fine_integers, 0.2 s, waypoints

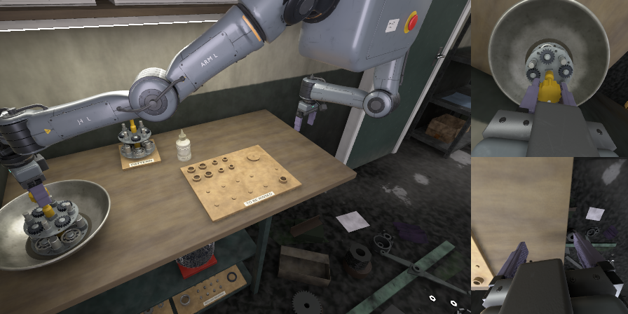R 272 -284 914, 0 0 -100, 0 -100 0, 94. L 354 779 1002, 0 0 -100, -98 -21 0, 40. Base. Camera -345 695 1519, 60 -53 -60, -63 -77 4
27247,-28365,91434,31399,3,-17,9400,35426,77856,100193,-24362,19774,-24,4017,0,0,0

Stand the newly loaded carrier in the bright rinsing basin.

27354,-28100,91393,31419,2,-5,9400,35611,78164,100293,-24360,19763,-4,6217,-6,-2,-3
